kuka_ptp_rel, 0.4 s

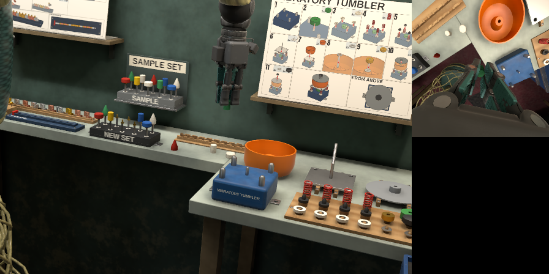R joints 141 33 20 113 125 48 -136, 679 -279 203, 0 0 -100, -8 -100 0, 12. Torso joints 718. Camera -31 -1448 520, 47 83 -30, 88 -47 8

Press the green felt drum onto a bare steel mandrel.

PTP_REL {A1 0.53, A2 -5.21, A3 5.20, A4 5.65, A5 0.28, A6 -1.71, A7 1.80}
GRIP(0.5)
SET_torso({t1 -0.9})
